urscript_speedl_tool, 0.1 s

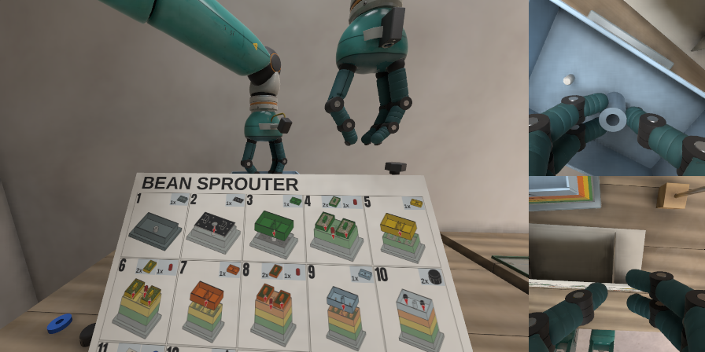R 145 -10 269, 1 100 0, 100 0 6, 15, tips 0 -16 146, 12 16 146, -12 16 146. L 0 87 405, 1 100 2, -86 2 -52, 13, tips 0 15 146, 12 -15 147, -12 -15 147. Base. Camera 314, 0 20 98, 100 0 0

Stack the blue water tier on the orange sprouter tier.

speedl(in_tool([0.000, 0.000, 0.000, 0.00, 0.00, 0.00]), a=5) # right
rq_move(225) # right
set_thumb([0.000, 0.000, 0.000]) # right
set_index([0.000, 0.000, 0.000]) # right
set_middle([0.000, 0.000, 0.000]) # right
speedl(in_tool([0.000, 0.000, 0.000, 0.00, 0.00, 0.00]), a=5) # left
rq_move(219) # left
set_thumb([0.000, 0.000, 0.000]) # left
set_index([0.000, -0.018, -0.007]) # left
set_middle([0.000, -0.018, -0.007]) # left
set_base([0.000, 0.000, 0.00])
